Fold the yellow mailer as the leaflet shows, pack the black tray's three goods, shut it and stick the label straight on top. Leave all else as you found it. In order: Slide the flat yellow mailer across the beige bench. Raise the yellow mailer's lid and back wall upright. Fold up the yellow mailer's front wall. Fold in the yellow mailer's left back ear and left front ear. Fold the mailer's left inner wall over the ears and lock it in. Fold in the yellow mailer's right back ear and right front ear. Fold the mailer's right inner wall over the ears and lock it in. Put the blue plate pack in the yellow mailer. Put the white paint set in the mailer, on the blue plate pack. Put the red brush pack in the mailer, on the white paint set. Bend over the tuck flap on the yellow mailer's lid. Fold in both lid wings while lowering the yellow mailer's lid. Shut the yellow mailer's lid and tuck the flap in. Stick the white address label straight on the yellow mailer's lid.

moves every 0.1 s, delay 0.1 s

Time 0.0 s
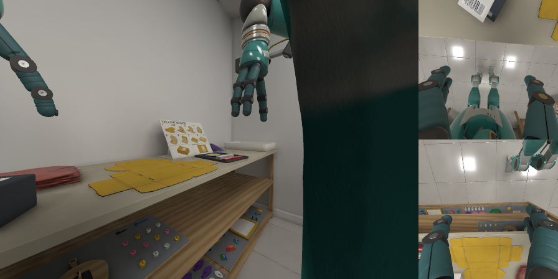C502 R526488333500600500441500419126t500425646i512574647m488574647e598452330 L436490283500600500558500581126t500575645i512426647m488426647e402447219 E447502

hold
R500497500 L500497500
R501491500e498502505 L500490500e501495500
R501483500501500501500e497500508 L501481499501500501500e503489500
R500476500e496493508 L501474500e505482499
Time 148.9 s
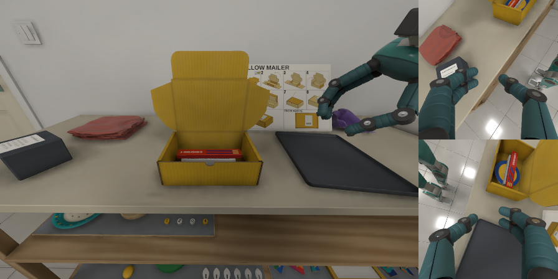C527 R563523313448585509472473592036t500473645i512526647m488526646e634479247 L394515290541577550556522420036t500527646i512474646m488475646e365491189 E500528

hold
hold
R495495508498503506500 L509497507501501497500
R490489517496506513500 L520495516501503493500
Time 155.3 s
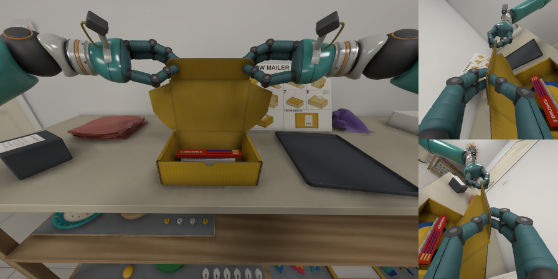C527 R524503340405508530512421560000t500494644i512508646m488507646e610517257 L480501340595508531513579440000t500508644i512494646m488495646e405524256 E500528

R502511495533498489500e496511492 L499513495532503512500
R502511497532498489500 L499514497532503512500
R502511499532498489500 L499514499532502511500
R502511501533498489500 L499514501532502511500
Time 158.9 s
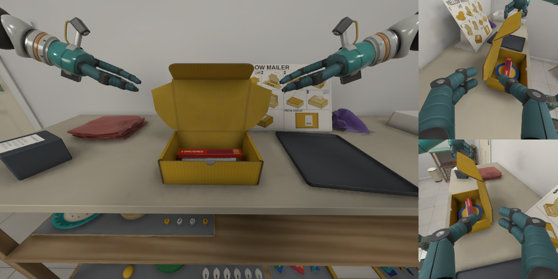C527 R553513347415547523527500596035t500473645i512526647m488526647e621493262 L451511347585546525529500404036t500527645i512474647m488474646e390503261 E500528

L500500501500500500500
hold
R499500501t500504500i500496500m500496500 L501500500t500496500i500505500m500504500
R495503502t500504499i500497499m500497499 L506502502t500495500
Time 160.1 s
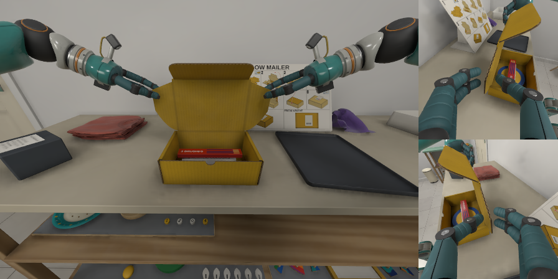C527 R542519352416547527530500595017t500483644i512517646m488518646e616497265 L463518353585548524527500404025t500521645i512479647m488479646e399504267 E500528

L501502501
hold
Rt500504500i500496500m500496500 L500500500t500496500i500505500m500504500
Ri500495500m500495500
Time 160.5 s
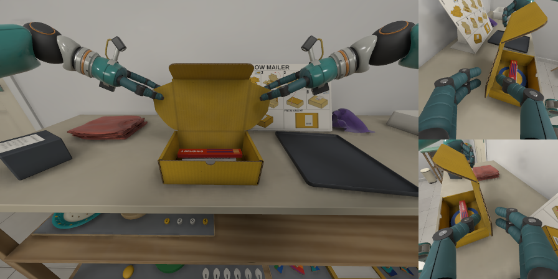C527 R541520352416547527531500595026t500478645i512520647m488521647e615497266 L465518353585547524528500404026t500522645i512479647m488479646e400504268 E500528

Rt500504500i500495500m500495500 Lt500496500i500506500m500504500
Rt500505500i500495500m500495500 Lt500496500i500506500m500504500
Ri500495500m500495500 Lt500496500i500506500m500504500
Rt500504500i500495500m500495500 Lt500496500i500506500m500504500
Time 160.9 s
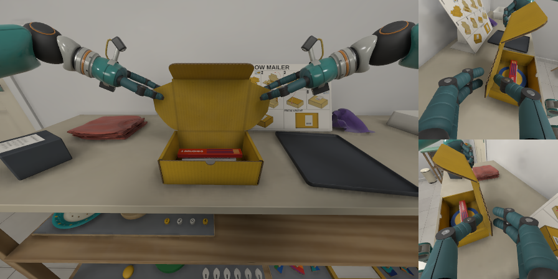C527 R541520352416547527531500595016t500483645i512515647m488516647e615497266 L465518353585547524528500404016t500518645i512485647m488484646e400504268 E500528

Rt500504500i500495500m500494500 Lt500496500i500506499m500504500
Rt500504500i500495500m500494500 Lt500496500i500506499m500504500
Rt500504500i500494500m500494500 Lt500496500i500505500m500504500
Rt500504500i500494499m500499499 Lt500501500i500504500m500505500
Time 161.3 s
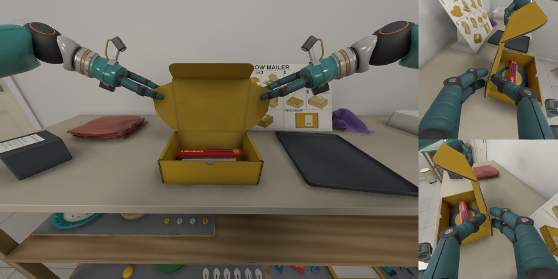C527 R541520352416547528531500595005t500488645i512510647m488510647e615497266 L465518353585547524528500404006t500513645i512492646m488488646e400504268 E500528

Rt500501500i500499499m500498499 Lm500505500
Rt500511495i500492496m500489495 Li500501500m500505500
Rt500522487i500484491m500480490 Lt500495498i500504498m500503498
Rt500529481i500478487m500474486 Lt500482492i500513494m500511494
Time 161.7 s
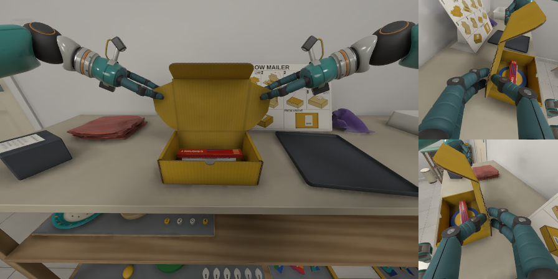C527 R541520352416547527531500595000t500490645i512506646m488508647e615497266 L465518353585547524528500404003t500514645i512495647m488493647e400504268 E500528

Ri500479488 Lt500472485i500520489m500519489
Lt500471482i500523486m500522487
Lm500523487
Rt500527483 Lt500473483
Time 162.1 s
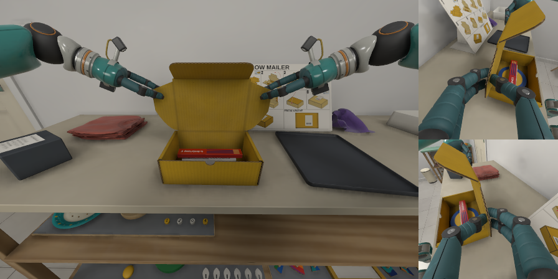C527 R541520352416547527531500595000t500492644i512504645m488507646e615497266 L465518353585547524527500404000t500509644i512497646m488494646e400504268 E500528

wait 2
R500500495500506500500 L500500495500492500500
R499500490500512500500 L501500489500485500500
R496500486500517500500 L503500484500481500500
R493500485500520500500 L505500484500479500500
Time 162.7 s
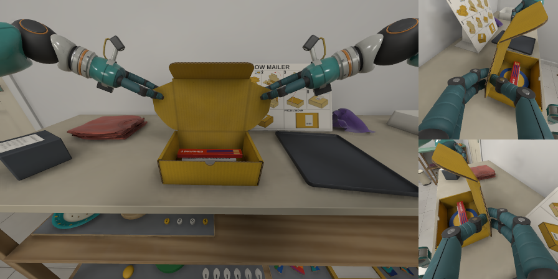C527 R541520350419548535540500592000t500492644i512504645m488507646e619497262 L465518351581548533538500408000t500509644i512497646m488494646e395507263 E500528

R491501486500518501500 L507500486500481499500
R490501487500515502500 L509500488501484499500
R489501488499513502500e504501494 L511501490501486499500
R486502488500514501500e496525494 L513501489500486499500t500474484i500524485
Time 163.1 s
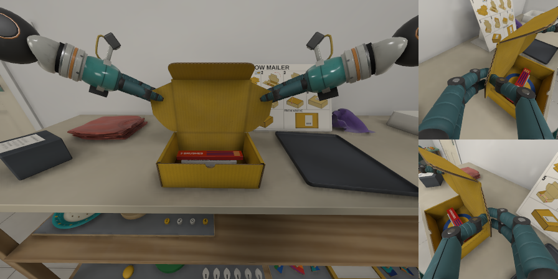C527 R539520345432547556563499577000t500492644i512505645m488507646e627489255 L466519346568547556563501422000t500509644i512497646m488494646e387508253 E500528

R486503489501515501500e488542494 L515502489500485498500
R486504490501517501500 L516503488501484498500
R485506489501519502500 L517505487502481499500i500526485m500520489
R484509487502521502500i500477488m500478488 L519508485503480499500
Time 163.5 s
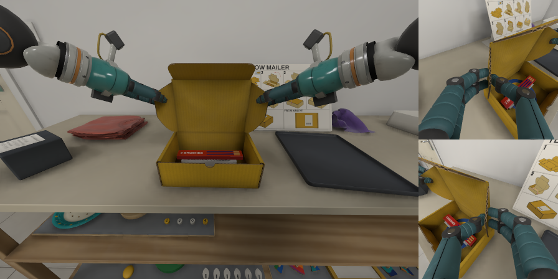C527 R535520341446545571579499561000t500492644i512506645m488505645e624503252 L470519341554545571579500439000t500509644i512495646m488496645e389516249 E500528

R484512486503520502500 L518511484503481498500m500518491
R485515485504517502500 L517514484504484498500
R488518485504513502500e469538484 L515518483504488498500
R490522484504510502500e476531480 L514521483504492498500t500472482i500525487m500519489
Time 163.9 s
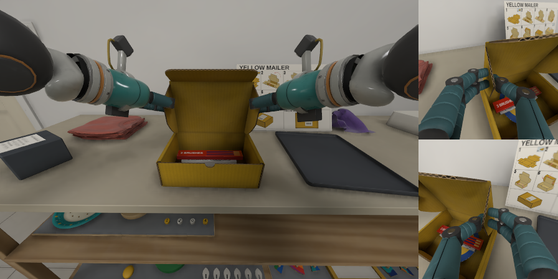C527 R531522334468538587594499535000t500491645i512506645m488505645e610525248 L475521335532538587594500466000t500510644i512494645m488497645e404533243 E500528

R492525486505506502500e484525475 L512524484505496499500e515520472
R494525487505502501500 L509525486505499499500e507515470
R496527489504499501500 L507527488504502499500e502511470
R497524491505497501500 L504524490505504499500i500528486e497507471
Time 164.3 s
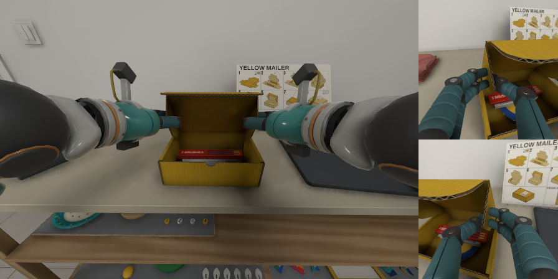C527 R529529328477529593597500524000t500491644i512507646m488505646e603536236 L477528329523529593597500476000t500509644i512493646m488496645e411543230 E500528

R499523491505495501500 L501524490505506499500e492503474
R501520493504493501500t500528482i500475487m500479489 L500521492504507499500e487498481
R502515496502492500500e511496485 L499515496502508500500e483493492
R502509499501492500500e511494492 L498509499501508500500
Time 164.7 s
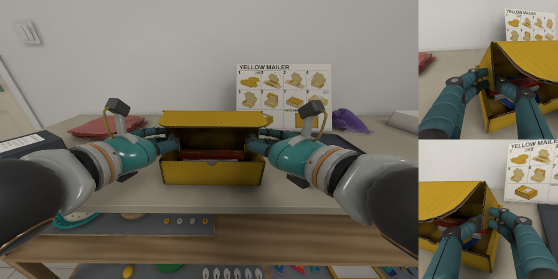C527 R529539323472520594596501529000t500491645i512507646m488505646e605539225 L476537324529520594596499471000t500510644i512494646m488496645e409544218 E500528

R501506500e507496497
Re503498500
hold
L502504501
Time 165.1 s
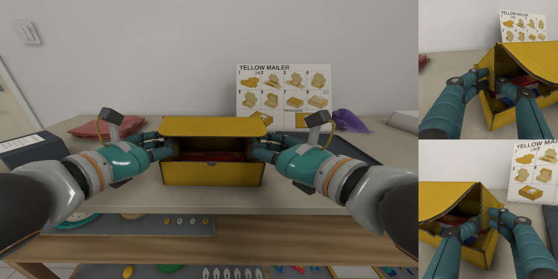C527 R530540323466518592594500535000t500491645i512506646m488505646e608538222 L476539323535518592594500465000t500510645i512495646m488496645e405543217 E500528

Rt500520489i500484493m500485493
Rt500505498i500496499m500496499
R499502501t500499500i500501500m500501500
R499501501t500498500i500502500m500502500
Rt500497500i500503500m500504500
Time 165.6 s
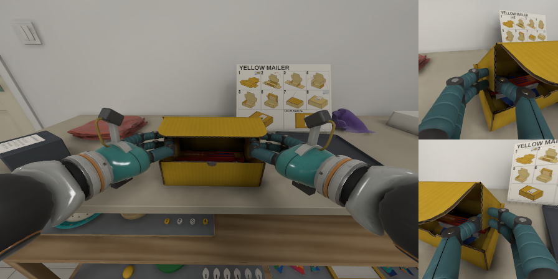C527 R530540323465518592594500535000t500489646i512507646m488506647e608538222 L476539323535518592594500465000t500510645i512495646m488496645e405543217 E500528

Rt500495500i500506500m500507500
R500500501t500486500i500516500m500518500
Rt500487500i500520500m500521499
R500499499499499499500i500514501m500514500
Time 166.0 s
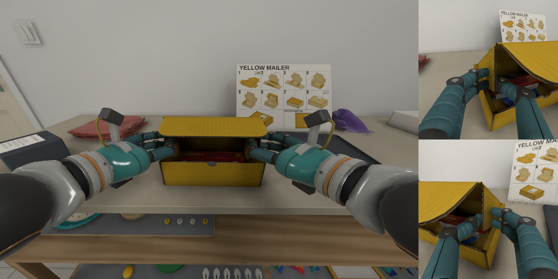C527 R530540323465519592593500536014t500483646i512514646m488514647e608538222 L476539323535518592594499465000t500510645i512495646m488496645e405543217 E500528

R500499492498497499500i500506500m500505500
R502500484496494498500i500500501
R506500479493489496500t500499500i500499500
R509499478491484494500m500499500
